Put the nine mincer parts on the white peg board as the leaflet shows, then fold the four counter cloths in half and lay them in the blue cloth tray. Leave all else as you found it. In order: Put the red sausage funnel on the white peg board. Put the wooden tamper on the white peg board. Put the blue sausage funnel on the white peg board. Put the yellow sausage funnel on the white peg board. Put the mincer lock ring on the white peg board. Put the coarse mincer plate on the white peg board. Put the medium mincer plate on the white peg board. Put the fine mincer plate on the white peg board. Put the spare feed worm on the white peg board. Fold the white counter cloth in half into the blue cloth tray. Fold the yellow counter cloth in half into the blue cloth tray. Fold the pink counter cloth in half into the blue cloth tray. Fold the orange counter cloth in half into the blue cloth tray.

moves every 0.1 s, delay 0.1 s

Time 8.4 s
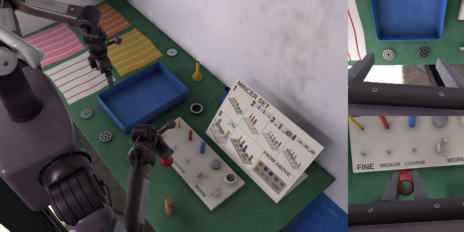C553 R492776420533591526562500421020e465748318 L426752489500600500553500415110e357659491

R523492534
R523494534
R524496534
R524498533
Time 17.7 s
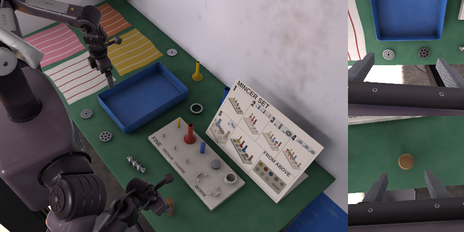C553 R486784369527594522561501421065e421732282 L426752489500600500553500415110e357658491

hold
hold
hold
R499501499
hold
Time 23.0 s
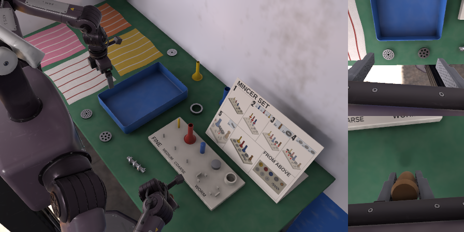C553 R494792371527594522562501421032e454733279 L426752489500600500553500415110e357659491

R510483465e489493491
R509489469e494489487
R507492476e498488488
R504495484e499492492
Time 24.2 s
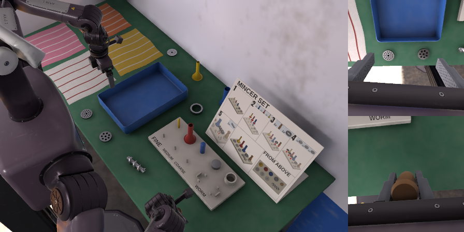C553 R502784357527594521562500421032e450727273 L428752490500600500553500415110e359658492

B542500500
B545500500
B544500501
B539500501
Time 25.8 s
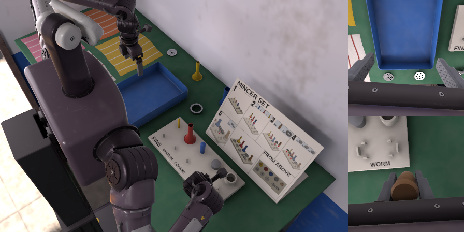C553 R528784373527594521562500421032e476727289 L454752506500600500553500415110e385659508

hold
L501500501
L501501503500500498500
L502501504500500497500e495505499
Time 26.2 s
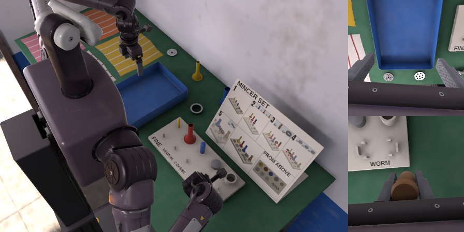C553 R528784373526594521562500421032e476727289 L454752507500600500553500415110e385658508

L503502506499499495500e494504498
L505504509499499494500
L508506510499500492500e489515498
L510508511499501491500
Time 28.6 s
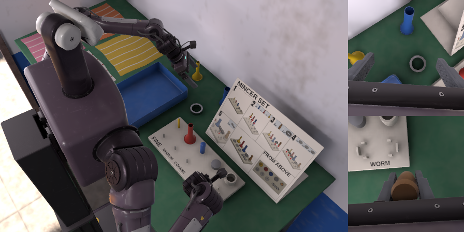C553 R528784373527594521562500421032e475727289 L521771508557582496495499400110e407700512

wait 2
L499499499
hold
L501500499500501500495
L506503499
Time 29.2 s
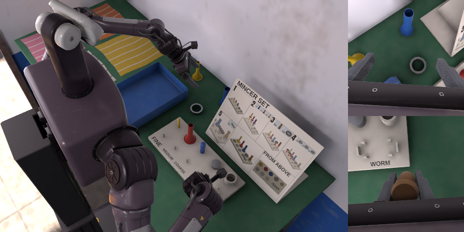C553 R528784373527594521562500421032e475727289 L521771508557582497495500400110e408700512

L512506498500502499487
L518508498500502499500
L523510498500503500476
L527513498500503500500
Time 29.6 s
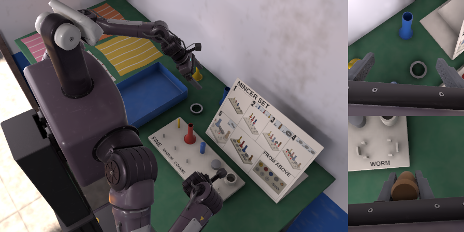C553 R528784373527594521562500421032e475727289 L527774507557582495492500400103e413702511

L529514497500503500486
L529514497500504500500
L529514497501504499487
L529515497501503499500
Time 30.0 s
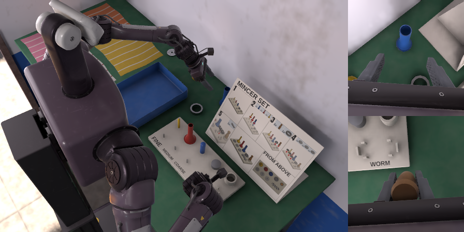C553 R528784373526594521562500421032e475727289 L540781507557582492486499401075e427707507

L528518497500503500496
L526520497500502500500
L522521497
L517521497
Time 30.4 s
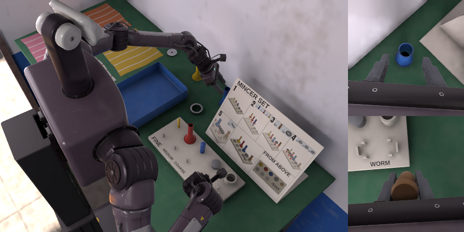C553 R528784373527594521562500421032e475727289 L553789506556582489482499402058e443710500

L513518497500500500497
L509514497
L506509498
hold
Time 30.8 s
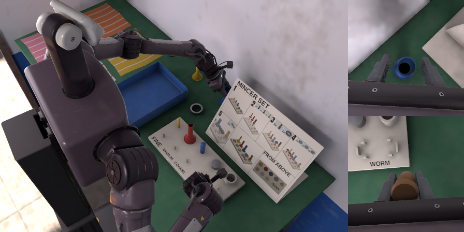C553 R528784373526594521562500421032e475727289 L560798505556582489481499402055e454711492

hold
hold
hold
hold
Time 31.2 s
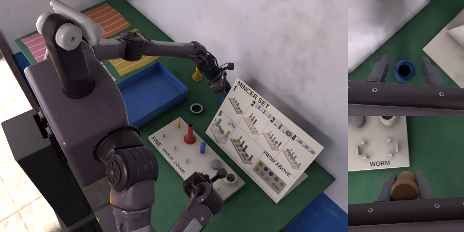C553 R528784373526594521562500421032e475727289 L561799505556582489481500402055e456712491

hold
L497499499
L497498499
hold
hold
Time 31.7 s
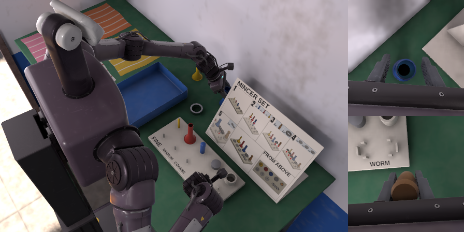C553 R528784373526594521562500421032e475727289 L560799504556582489481499402055e455712491

hold
L498499499501500500495
hold
hold
hold
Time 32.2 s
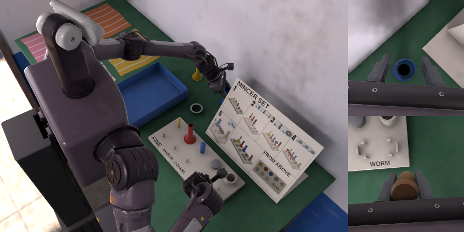C553 R528784373526594521562500421032e475727289 L560799504556582490482500402055e454712491

hold
L499499499500500499495
hold
L498499500500500500495
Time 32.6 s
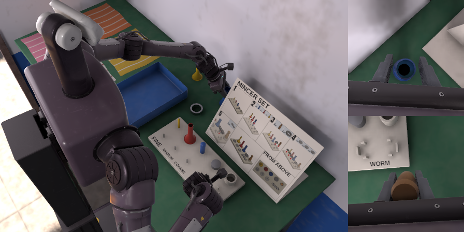C553 R528784373526594521562500421032e475727289 L560799504557582490482500402045e454712491

hold
L499498499500500500495
hold
L498499500500500500495
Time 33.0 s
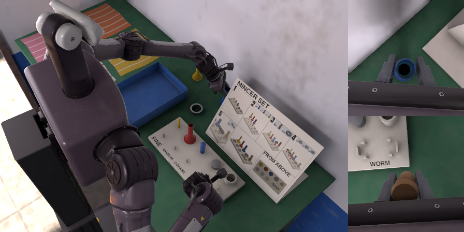C553 R528784373526594521562500421032e475727289 L560799504556582490482500402035e454712491

L498499500
L498499499500500500495
hold
L498499500
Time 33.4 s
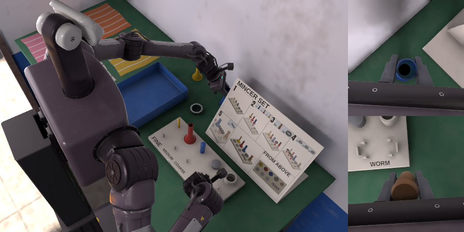C553 R528784373526594521562500421032e475727289 L560799504556582490482500402028e454712491

hold
L499499500500500499495
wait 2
L495492500500500500500
L492484501
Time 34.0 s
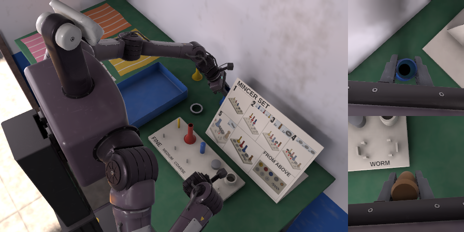C553 R528784373526594521562500421032e475727289 L560799504557582490482500402028e454712491

L487477502e483491518
L482472501
L475469499
L469468496
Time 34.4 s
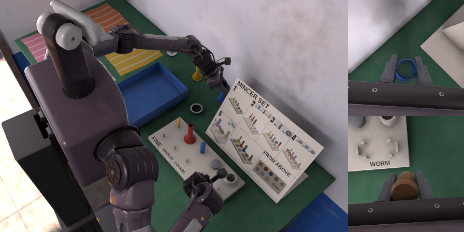C553 R528784373526594521562500421032e475727289 L556789505557582490482501402028e445709499

L467469495
L467470493
L468472488499500500500
L472475481499498500500
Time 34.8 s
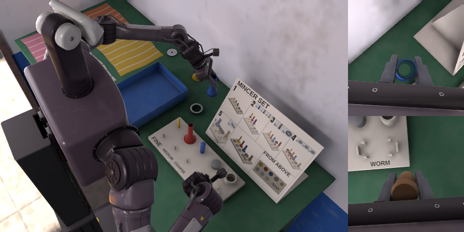C553 R528784373526594521562500421032e475727289 L542776503557582490482501402028e428705508

L479480471500493501500
L487486463500489501500
L492491458500487500500
L495493457500487500500e510506497
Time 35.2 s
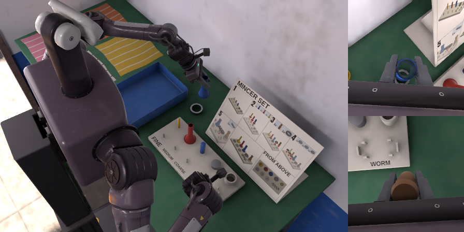C553 R528784373527594521562500421032e475727289 L532767491557582496492500400028e419704510

L495493457500488500500
L494493458500488500500
L493494458500488500500
L494494458500487500500
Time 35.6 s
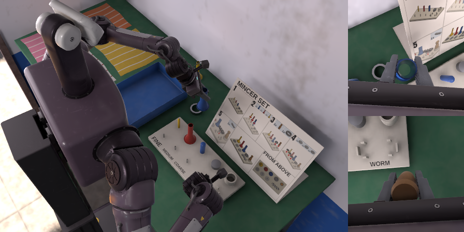C553 R528784373526594521562500421032e475727290 L530764472557582507511500401028e425708507

L495495457500487501500
L496497457500488501500e547510473
L498502458500492500500e543506473
L500508459500496500500e534507473
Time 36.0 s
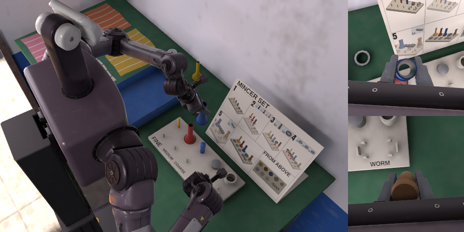C553 R528784373527594521562500421032e475727290 L528762453555582517530500405028e442714498

L501516468e520508479
L500521478e507508488
L498521490e498505498
L498517498
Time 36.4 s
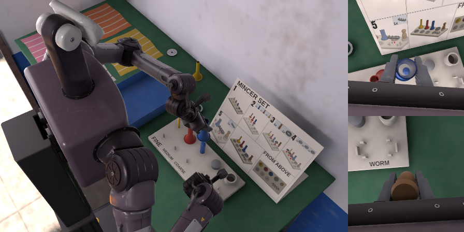C553 R528785372526594521562500421032e475727289 L530769438554582520533500406028e452717489

L498510501
hold
hold
hold
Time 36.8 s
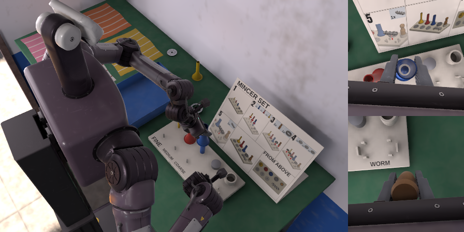C553 R528784373526594521562500421032e475727290 L529774438554582519533500406028e451718490

L499502500
L499506500
L499510500
L499513500
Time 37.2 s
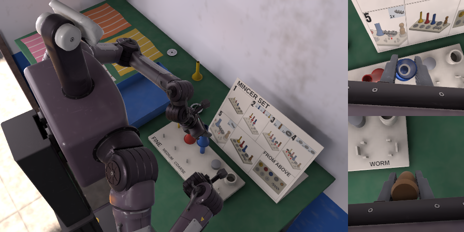C553 R528785372526594521562500421032e475727289 L530775438554582519533500406028e450718490

L499514500500500499500
L499513500
L498511500
L498508500
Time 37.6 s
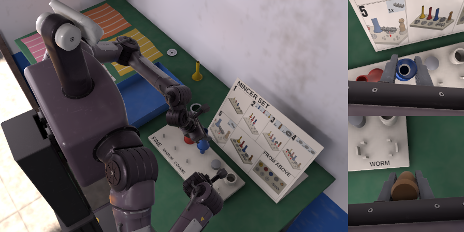C553 R528784373526594521562500421032e475727289 L530782438554582519533500406028e450717491

hold
L499500500
hold
hold
hold
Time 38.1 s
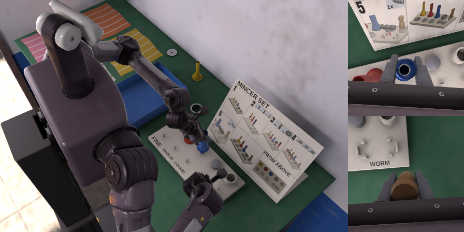C553 R528785372526594521562500421032e475727289 L530784438554582519533500406028e450717491

L499501500
L499502500
L499503501
L498504501
L498505500
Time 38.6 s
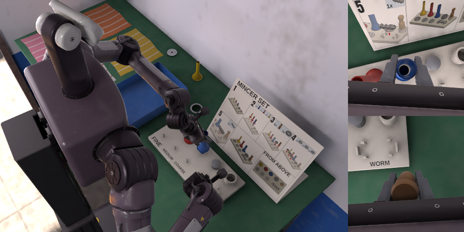C553 R528785372526594521562500421032e475727289 L530785438554582519533500406028e450716491

L498505500
L498504500
L499504501
L499505501e504496500
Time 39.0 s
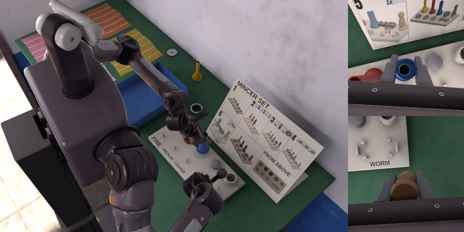C553 R528784372526594521562500421032e475727289 L530787438554582519533500406028e450716492

L498505500
L498505500
L499505500
L499504500
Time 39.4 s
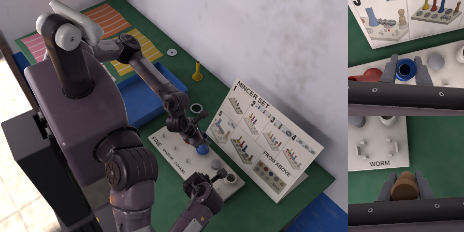C553 R528785372526594521562500421032e475727290 L530790438554582519533500406028e451715492

L498504500
L498505501
L499505501
L499504500
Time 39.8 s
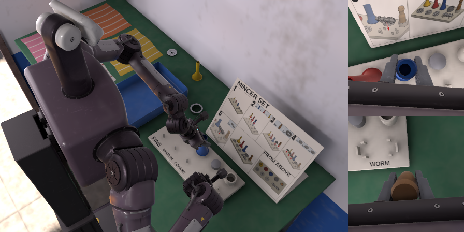C553 R528784372526594521562500421032e475727290 L530792438554582519533500406028e451715491

L498503500
L498502500
hold
hold
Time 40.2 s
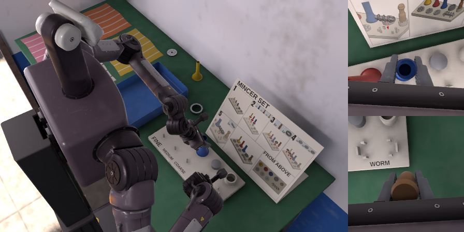C553 R528784372526594521562500421032e475727289 L530794438555581519533500406028e451715491

L499499500
hold
hold
hold
L498499501500500499524
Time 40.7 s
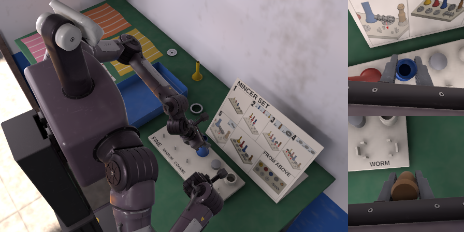C553 R528785373526594521562500421032e475727290 L530794438554582519533500406028e451715491

hold
L499500501500500500500
L499500500
hold
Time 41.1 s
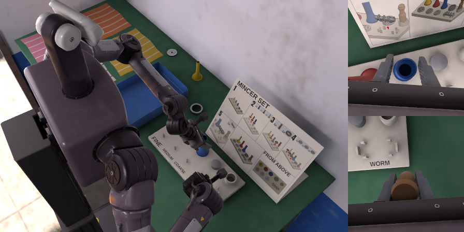C553 R528784373526594521562500421032e475727290 L530794438555581519533500406051e451715491

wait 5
L499499501
hold
L499500501
hold
hold
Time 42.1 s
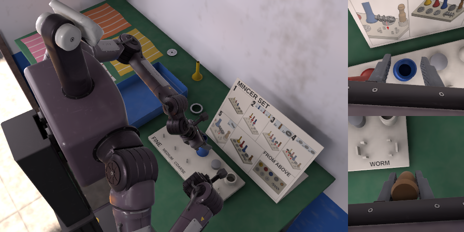C553 R528784372526594521562500421032e475727290 L530794438555581519533500406052e451715491

L494493499
L489487497
L484480495
L481474495500500500503e489509499
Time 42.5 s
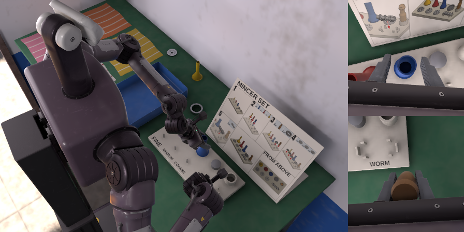C553 R528785373526594521562500421032e475727289 L528791437555582519533500406052e450716492

L477469498e485513498
L476467504e480518496
L481474521501499500500e479508506
L488485537501498500503e478490519
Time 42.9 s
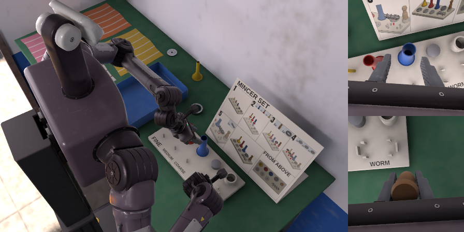C553 R528785372526594521562500421032e475727289 L519778436555582519533500406052e442721492

L493493545500497501500e475479527
L495496547e472475527
L495497546500498500500e470475525
L495497546e469477520
